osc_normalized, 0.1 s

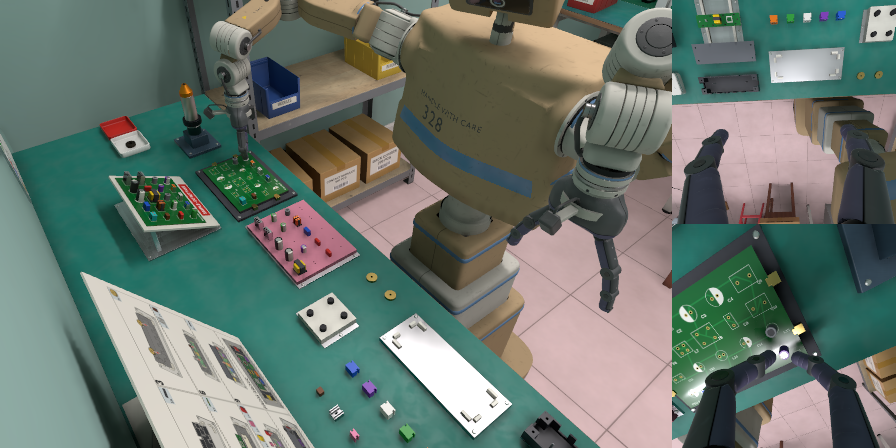R 343 -500 43, 0 0 -100, -50 -87 0, 17, tips 0 -17 145, 0 16 146. L 274 350 291, 0 0 -100, 0 -100 0, 126, tips 0 75 146, 0 -74 147. Base. Camera 785 528 787, -43 -59 -68, -81 59 0

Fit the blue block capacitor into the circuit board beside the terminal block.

[0.006, 0.077, 0.049, 0.001, -0.001, -0.058, 0.73, 0.000, 0.000, 0.000, 0.000, -0.011, 0.000, 0.000, 0.000, 0.000, 0.000, 0.000, 0.000, -1.00, 0.000, 0.000, 0.000, 0.000, 0.000, 0.000, 0.000, 0.000, 0.000]
